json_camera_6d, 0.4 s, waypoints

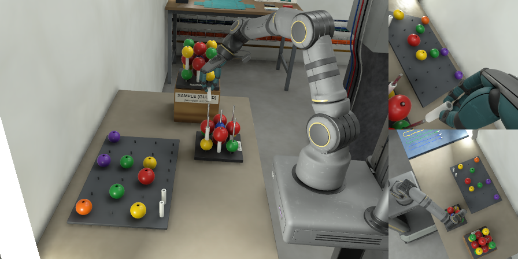R 53 -144 1236, -4 85 52, -95 12 -28, 3, tips 13 31 104, 18 52 106, 4 42 104. Base. Camera 747, 4 -85 -53
{"arm": {"position": [0.053, -0.144, 1.236], "rotation": [0.299, 0.510, -0.807, -0.953, 0.122, -0.276], "gripper": 0.003, "thumb": [0.013, 0.031, 0.104], "index": [0.018, 0.052, 0.106], "middle": [0.004, 0.042, 0.104]}, "base": [0.000, 0.000, 0.000]}

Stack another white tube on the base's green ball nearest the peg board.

{"arm": {"position": [0.055, -0.144, 1.242], "rotation": [0.306, 0.517, -0.800, -0.952, 0.134, -0.277], "gripper": 0.000, "thumb": [0.014, 0.036, 0.102], "index": [0.017, 0.047, 0.104], "middle": [0.004, 0.043, 0.105]}, "base": [0.000, 0.000, 0.000]}
